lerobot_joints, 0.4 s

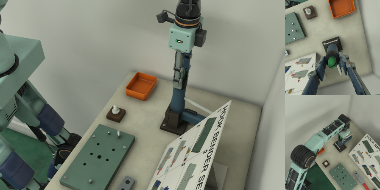R joints -17 39 -12 78 8 64 -165, 602 97 204, 0 0 -100, 19 98 0, 41. Torso joints 372. Base. Camera 682 -602 791, -20 70 -69, 96 27 0
{"j1.pos": -17.4, "j2.pos": 38.9, "j3.pos": -12.1, "j4.pos": 77.8, "j5.pos": 8.2, "j6.pos": 64.1, "j7.pos": -164.5, "grip.pos": 29, "t1.pos": 372.2, "forward.pos": 0.0, "left.pos": 0.0, "turn_left.pos": 0.0}

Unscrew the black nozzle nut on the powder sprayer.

{"j1.pos": -14.5, "j2.pos": 38.7, "j3.pos": -7.7, "j4.pos": 77.9, "j5.pos": 4.8, "j6.pos": 64.0, "j7.pos": -171.2, "grip.pos": 22, "t1.pos": 371.5, "forward.pos": 0.0, "left.pos": 0.0, "turn_left.pos": 0.0}
